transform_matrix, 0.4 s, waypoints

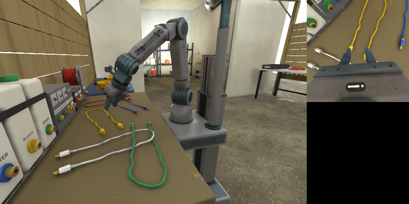R 483 157 133, 41 -35 -84, -66 -76 -1, 42. Base. Camera 410 800 350, -19 -93 -32, -98 21 -3
matrix: 0.632 -0.655 0.415 0.483 -0.552 -0.755 -0.353 0.157 0.544 -0.006 -0.839 0.133; gripper: 0.042
base: 0.000 0.000 0.000

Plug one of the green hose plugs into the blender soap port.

matrix: 0.285 -0.942 0.175 0.426 -0.797 -0.334 -0.503 0.157 0.533 0.004 -0.846 0.099
